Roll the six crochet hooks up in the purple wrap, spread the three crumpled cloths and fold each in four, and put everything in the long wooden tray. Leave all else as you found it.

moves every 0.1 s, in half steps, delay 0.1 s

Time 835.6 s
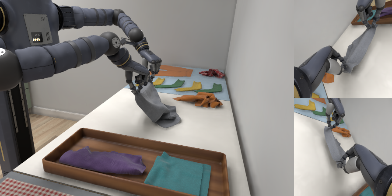C520 R487568448506599508581490558000t515539623i516554624m507545563r490543556l478542551e417531366 L501568496504600492428509569000t516461624i516447624m507455562r490457556l478458551e456500590

R442534517496500506500 L440534518504500505500e482512519
R444532518496500506500 L442532517504500505500
R444528518498500505500 L444530516504500505500
R444526518498500505500 L446528515
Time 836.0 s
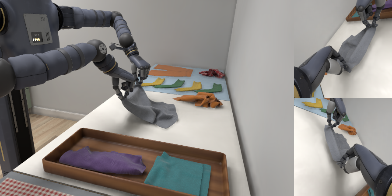C520 R476574451502600506581495558000t515539623i516554624m507545563r490543556l478542551e414535365 L490574499501600494428505569000t516461624i516447624m507455562r490457556l478458551e452503594

R446524515497500503500 L447524514502500504500
R448522516497500503500 L448522516504500505500
R454524514498500505500 L454522514504500505500
R462524512497500503500 L461524511503500503500
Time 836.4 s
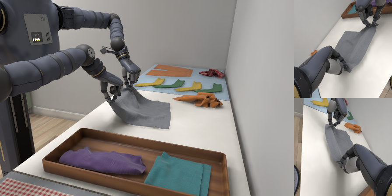C520 R464579455500600504582498558000t515539623i516554624m507545563r490543556l478542551e411539365 L478579503499600496427502569000t516461624i516447624m507455562r490457556l478458551e448506597

R469526509 L469528509
R475528509 L475530507
R481530506 L481530506
R486530504 L486528504
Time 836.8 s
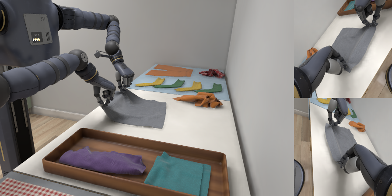C520 R458586457499600503582499558000t515539623i516554624m507545563r490543556l478542551e408543366 L471586505498600497427500569000t516461624i516447624m507455562r490457556l478458551e447509598

R492520501 L492518501
hold
L500500500
hold
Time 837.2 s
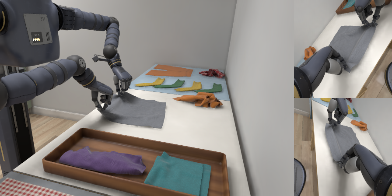C520 R457589457499600503582500558000t515539623i516554624m507545563r490543556l478542551e407545367 L470589505498600497427500569000t516461624i516447624m507455562r490457556l478458551e447510598

hold
hold
R499500498
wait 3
R497510499 L496510502
R494520501 L495520502
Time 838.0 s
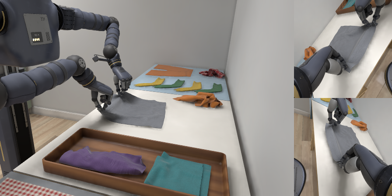C520 R456590457499600503582500558000t514539623i516554624m507545563r490543556l478542551e407545366 L470590505498600497427500569000t516461624i516447624m507455562r490457556l478458551e447510598

R494524501 L493524503497500499500
R494524501502498499500 L493524503e501506497
R493524499 L493524505
R493522499501500497500t502512496i502488496 L495522504
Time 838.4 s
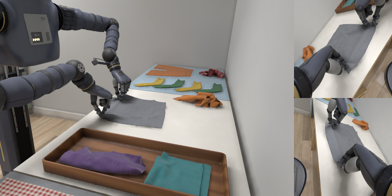C520 R455595457499600504581499558000t514539623i516554624m507545563r490543556l478542551e404547366 L469595506498600496427501569000t516461624i516447624m507455562r490457556l478458551e447512597

R493514499t502511496i502490496 L495514504t501489496i502510496m500500502r500501502l500501501
R495504498t502510497 L495504504t500499499i500500499m500501507r500502506l501502505
R497500497t502507498i501494498m500500502r500499502l500499501 L495504504500500500500t499505501i499494501m500500507l501502508
R497500497t500498500i499502500m500499504r500498506l501498505 L495502504t499507501i499492501m500501509
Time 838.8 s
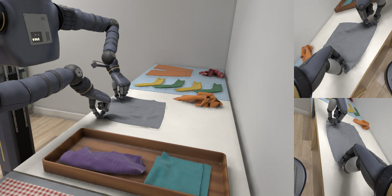C520 R454596457500600504581498558000t515539623i517554624m507545563r490543556l478542551e402548366 L468596506499600496427502569000t516461623i516446624m507456567r490459559l478460554e446513598

R497500497t500492501i498509501m500497508r500497507 L495500504t499511501i498489501r500500502
R497500497m499499509r500499507l501498507 L495502504t500510501r500500502l500500502
R497500497t500489501i498513501r500500505 L495502504t500513500i499493500
R497502497t500495501i499509501 L495502504t500511500i500497500r500500502
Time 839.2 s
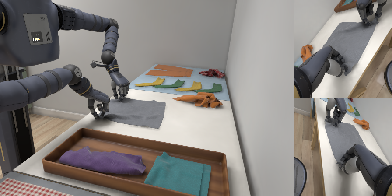C520 R453596456500600504581498558007t515531624i515563625m506543573r490540564l479539558e402548365 L467596507499600496427502569010t515471624i515435625m507456574r490459563l478461559e445513598

R497502497t500492500i499513500m500500502r500500502 L497502503t500513500i500495500r500500502
R496502495t501495500i500509500 L497502503t500511500
R494502496t501490500i500512500 L495502504t501511500i500494500r500500502
Rt500491500 L495502504t501510500i500494500
